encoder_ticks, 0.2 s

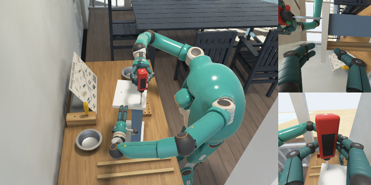R joints 94 59 -54 110 -47 27 -119, 412 87 532, 4 99 -15, 100 -4 1, 35, tips 0 -21 142, 12 30 148, -12 31 147. L joints 98 63 -107 69 25 84 66, 508 135 369, -22 -98 0, 0 0 -100, 49, tips 0 33 145, 12 -33 147, -12 -32 147. Torso joints 478. Base. Camera 566 958 1283, -11 -72 -68, -99 12 4
3121,2715,1430,3301,1509,2355,698,35,0,-21,142,12,30,148,-12,31,147,3160,2764,832,2833,2332,2999,2804,49,0,33,145,12,-33,147,-12,-32,147,478,0,0,2048

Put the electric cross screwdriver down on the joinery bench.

3124,2715,1430,3297,1510,2362,701,20,0,14,121,12,-3,136,-12,-2,136,3161,2764,832,2834,2332,2999,2804,49,0,33,145,12,-33,147,-12,-33,147,478,0,0,2048
